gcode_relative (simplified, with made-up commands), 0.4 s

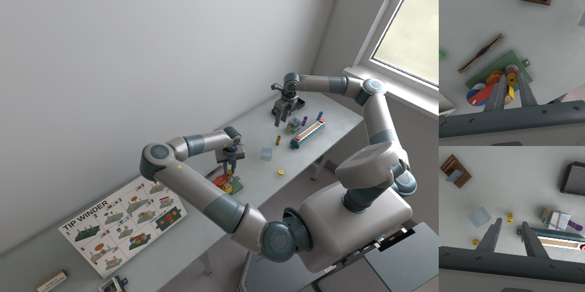R 640 -198 173, 0 0 -100, 27 -96 0, 48. L 501 178 105, 0 0 -100, -18 -98 0, 26. Base. Camera -64 467 1077, 58 -25 -77, -40 -92 -1

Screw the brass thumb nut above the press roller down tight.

T2 G91 G1 X0.0 Y0.0 Z-0.2 A0.0 B0.0 C-47.3 S18.3
